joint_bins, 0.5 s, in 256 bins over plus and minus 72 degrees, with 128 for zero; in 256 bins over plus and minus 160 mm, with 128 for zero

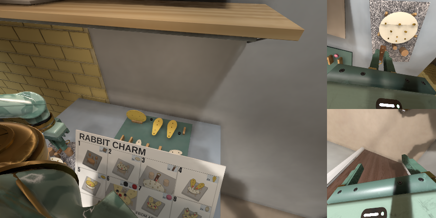R joints 22 17 79 97 97 157 57, 169 -628 55, 0 0 -100, 50 86 0, 110. L joints 80 126 -109 116 103 -67 36, 126 580 107, 0 -1 -100, -48 88 -1, 13. Torso joints 380. Base. Head 40 41. Camera 116 54 604, 58 48 -66, 64 -77 0

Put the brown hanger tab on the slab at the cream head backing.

128 128 128 128 128 128 128 255 131 133 118 121 126 137 129 0 128 128 128 128 128 128
